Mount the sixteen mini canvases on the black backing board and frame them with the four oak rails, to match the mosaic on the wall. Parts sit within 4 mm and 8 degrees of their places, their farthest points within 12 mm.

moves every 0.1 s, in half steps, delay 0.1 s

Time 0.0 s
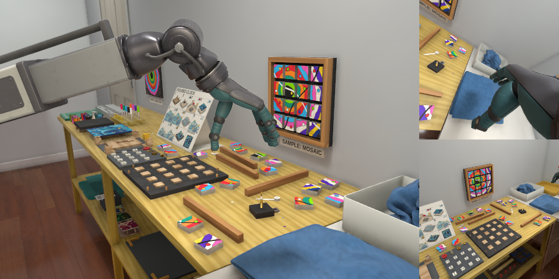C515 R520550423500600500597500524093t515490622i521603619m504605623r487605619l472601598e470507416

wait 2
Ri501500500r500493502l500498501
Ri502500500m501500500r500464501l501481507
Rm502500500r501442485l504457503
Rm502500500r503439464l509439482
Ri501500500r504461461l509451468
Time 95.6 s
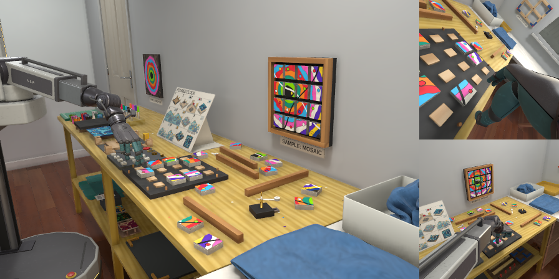C515 R431601555501600499567499426072t515503622i523591623m506591623r492531578l482533570e388547586

R497500502501498502500
hold
hold
B501498500
B502493500
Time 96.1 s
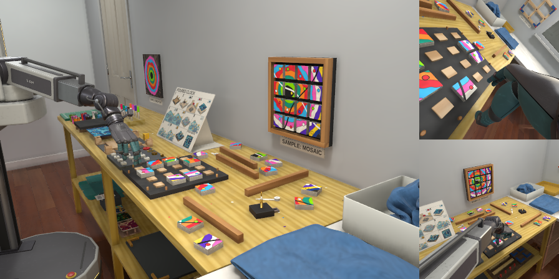C515 R429601556500600500569500428072t515504622i523591623m506591623r492531578l482533570e386546586

B505486500
B507478500
B510470500
B512463500
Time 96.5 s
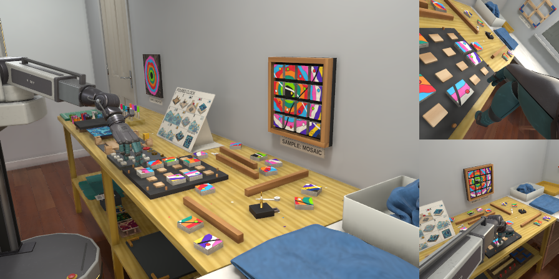C515 R432600551500600500569500428072t515504622i523591623m506591623r492531578l482533570e389546581

B514457500
B516451500
R502502499 B518445499
B520441499
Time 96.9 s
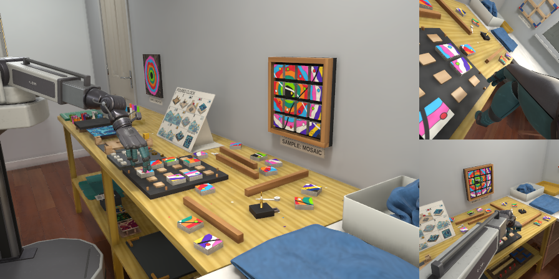C515 R444600532500600500569500428072t515504622i523591623m506591623r492531578l482533570e403546559

B521438500
B522435500
B522433500
B522432500
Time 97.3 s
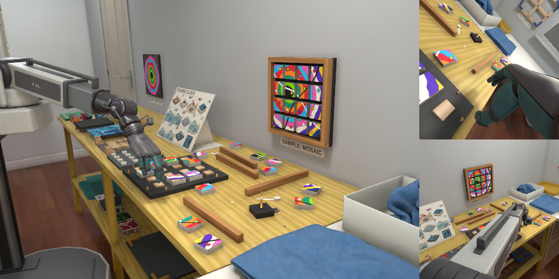C515 R460601507500600500569500427072t515504622i523591623m506591623r492531578l482533570e418546534

B522432500
B522433500
B522435500
B521438500
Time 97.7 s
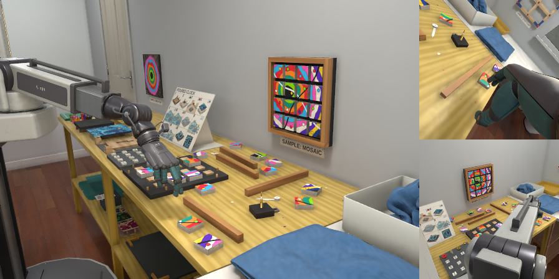C515 R476601481500600500569500427072t515504622i523591623m506591623r492531578l482533570e435546508

B520441499
B518446499
B516451500
B514457500
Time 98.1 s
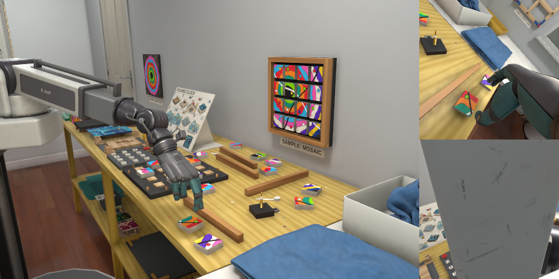C515 R490601459500600500569500427072t515504622i523591623m506591623r492531578l482533570e448546487

B512463500
B510470500
B508477500
B505485500
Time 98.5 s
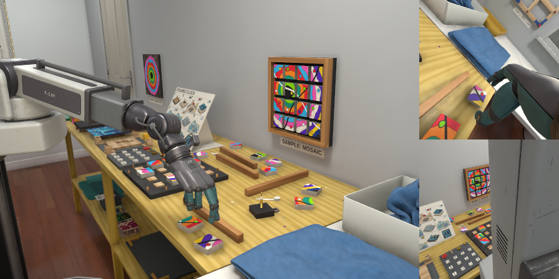C515 R498601446500600500569500427072t515504622i523591623m506591623r492531578l482533570e454546477

B503492500
hold
hold
hold
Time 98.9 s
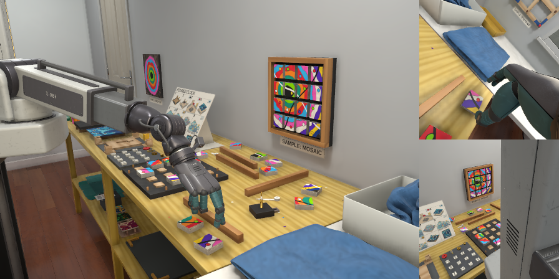C515 R500601443500600500569500427072t515504622i523591623m506591623r492531578l482533570e457546473

hold
R504522502
R506542505500498500500
R506544505
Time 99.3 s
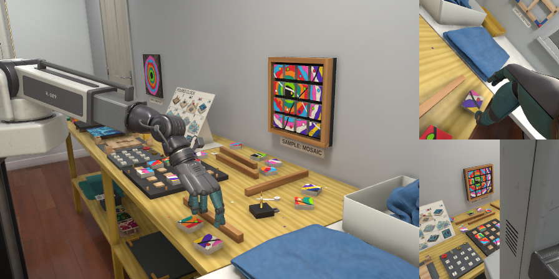C515 R500604443500600500569500427072t515504622i523591623m506591623r492531578l482533570e457550473

R504538502
R503522500
hold
hold
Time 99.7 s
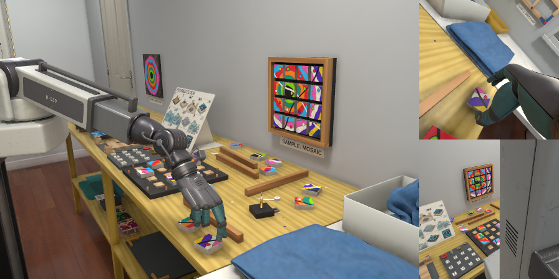C515 R501610444500600500569500428072t515504622i523591623m506591623r492531578l482533570e458554473

hold
hold
R499514498t500501500i500498500m500498500
R497528495500502500500t500505500i500495501m500495500
R498532497i500494500
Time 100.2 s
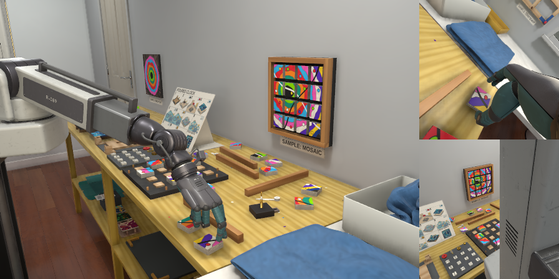C515 R501611443500600500569500428072t515504622i523590623m506591623r492531578l482533570e458555473

R500528500t500504500i500494500m500495500
R501522502t500503500m500495500
R503516500i500495500m500495500
Rt500503500i500494500m500495500
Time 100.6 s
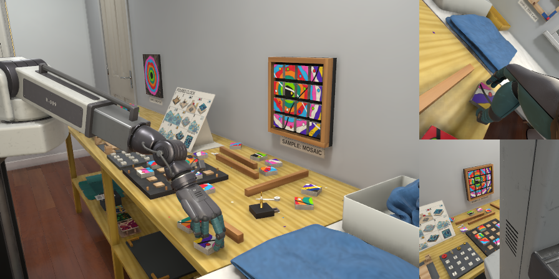C515 R500617443500600500569500427060t515509622i523583623m506584623r492531578l482533570e458560473

Rt500503500m500495500
Rt500504500i500495500m500495500
Rt500504500i500495500m500495500
Rt500502500i500499500m500495500
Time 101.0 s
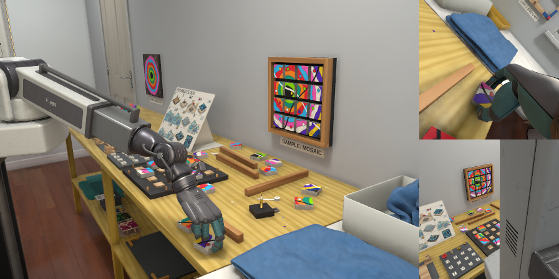C515 R500618443500600500569500427051t515512622i523577623m506578623r492531578l482533570e458561473

Rm500499500
Rt501511499i500496500m500496499r500500498l501500499
Rt501521496i499490499m500491497r500499496l501499496
Rt502526494i499487498m500487496
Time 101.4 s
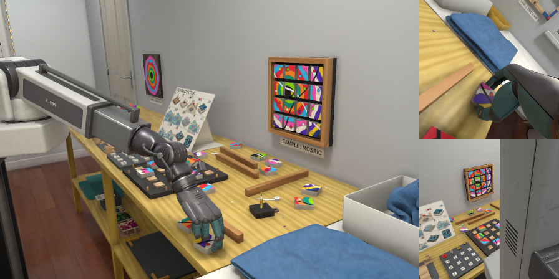C515 R500618443500600500569500427049t515513622i523577623m506577623r492531578l482533570e458561473

Rr500499496l502499496
Rt502526493i499486498m500486496r500499496l502500496
Rr500499496l501500496
Rr500499496l501499496
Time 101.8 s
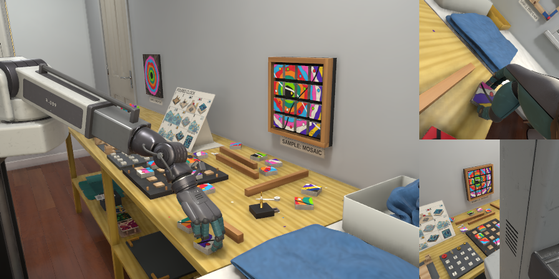C515 R500618443500600500569500427046t515515622i523576623m507576623r492530573l484531564e458561473

R501498502r500499496l500499496
R501474502r500499496l500500496
R502446503500498500500r500499496l500500497
R508424514500490500500r500499496
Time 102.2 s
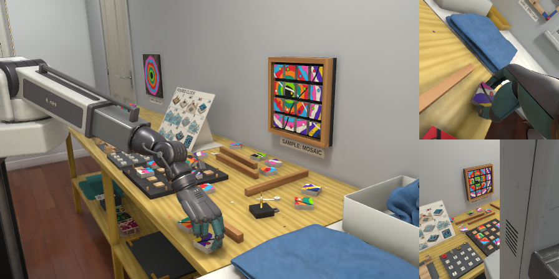C515 R500615443500600500569500427046t515515622i524576623m507576623r492529568l483531559e457556473

R514418530500480500500
R518438543500472500500
R521470551500466500500r500501498
R522490555500462500500
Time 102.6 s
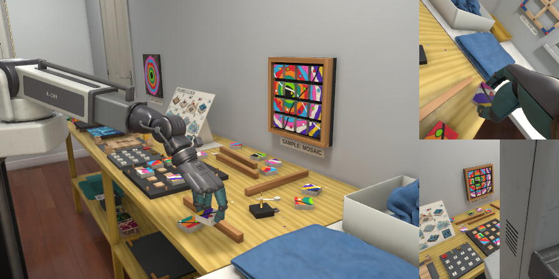C515 R502601449500600500578500437046t515515622i524576623m507576623r492528566l483531557e457547476

R520498557500462500500
R519502558500462500500r499501498
R519502558502462499500
R516502557502462499500
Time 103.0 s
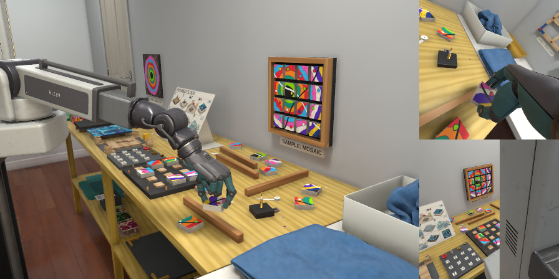C515 R507599462500600499593500464046t515515622i524576623m507576623r492529565l483531557e458545481

R514502558500462500500
R511502561501462502500
R511502561503462500500
R510502559503464500500
